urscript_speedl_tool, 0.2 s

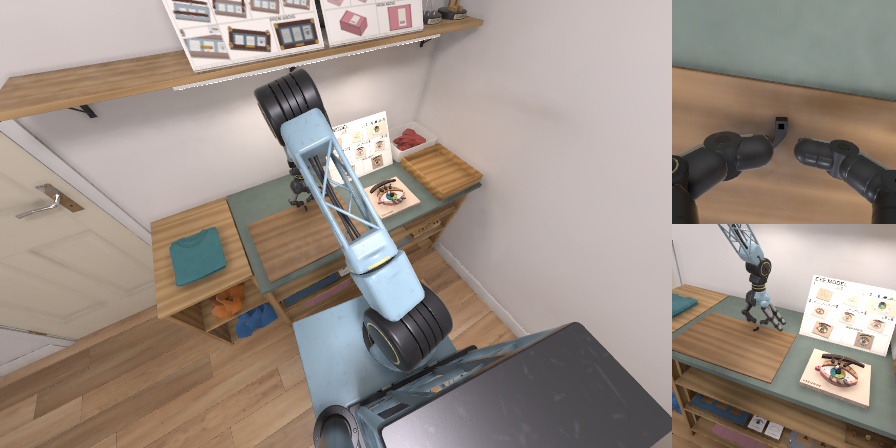R -156 855 761, 0 100 0, 81 0 58, 15, tips 0 -21 158, 30 123 159, 0 18 160, -30 122 159. Camera 903, 0 81 59, 100 0 0

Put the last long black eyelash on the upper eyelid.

speedl(in_tool([-0.004, 0.002, -0.001, 0.00, -0.01, 0.02]), a=5)
rq_move(229)
set_thumb([0.000, 0.000, 0.000])
set_index([0.000, 0.000, 0.000])
set_middle([0.000, 0.000, 0.000])
set_ring([0.000, 0.000, 0.000])
